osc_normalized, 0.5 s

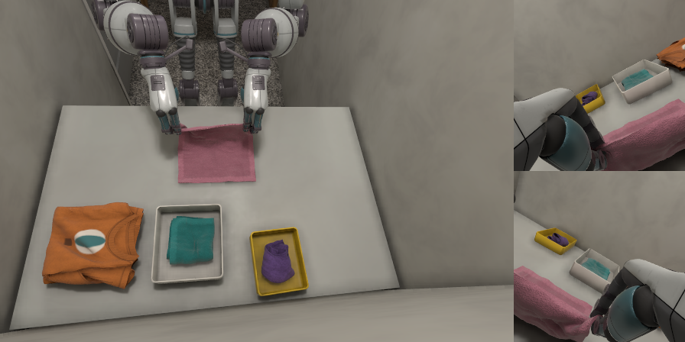R 564 -124 119, 21 8 -97, 98 -2 21, 0, tips 21 53 153, 29 68 155, 6 58 153. L 570 91 118, 22 -8 -97, -98 -2 -22, 0, tips 17 -47 154, 27 -63 155, 6 -65 156. Base. Camera 1035 -42 822, -40 18 -90, 14 98 13

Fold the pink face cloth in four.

[0.226, -0.001, -0.014, -0.001, 0.182, 0.017, 1.00, 0.000, 0.000, 0.000, 0.000, 0.000, 0.000, 0.000, 0.000, 0.000, 0.227, 0.004, -0.027, 0.003, 0.178, -0.025, 1.00, 0.000, 0.000, 0.000, 0.000, 0.000, 0.000, 0.000, 0.000, 0.000, 0.000, 0.000, 0.000]
